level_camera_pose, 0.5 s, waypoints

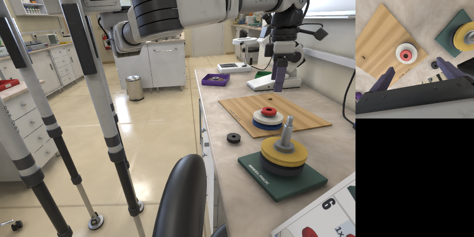R 295 197 570, 0 100 0, -35 0 -94, 110. Base. Camera 1140, -4 47 88, 100 8 0
R574549392500600500465500406110 B500500500

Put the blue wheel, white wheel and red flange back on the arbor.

R576569402501600500465500406110
